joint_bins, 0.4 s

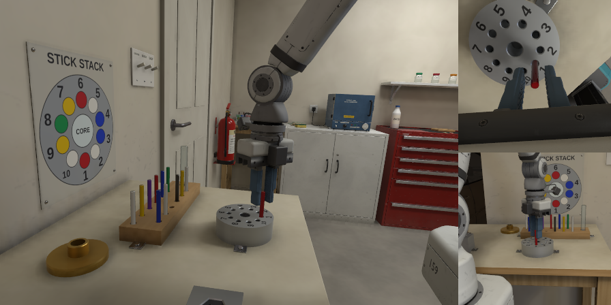R joints 14 21 125 1 34 26, 466 -102 82, 0 1 -100, -65 -76 0, 24. Torso joints 502. Camera 398 442 283, 25 -95 -20, -96 -26 5

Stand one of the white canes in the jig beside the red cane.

127 118 123 128 143 129 55 128
